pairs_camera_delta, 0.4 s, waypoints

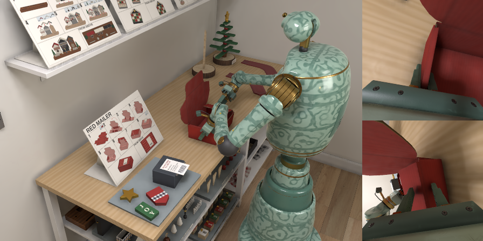R 215 -80 2087, -60 79 -14, 27 37 89, 44. L 108 88 1937, -40 64 65, 45 -48 75, 9. Base. Camera 1143, 1 -84 -54

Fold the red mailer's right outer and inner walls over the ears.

R: position x=-2 y=+8 z=-2 rotation rx=+14.1 ry=+4.9 rz=-1.1 grip=-3 | L: position x=+0 y=+5 z=+5 rotation rx=+0.7 ry=-0.9 rz=+0.8 grip=-2 | base forward=+0 left=+0 turn_left=+0.0
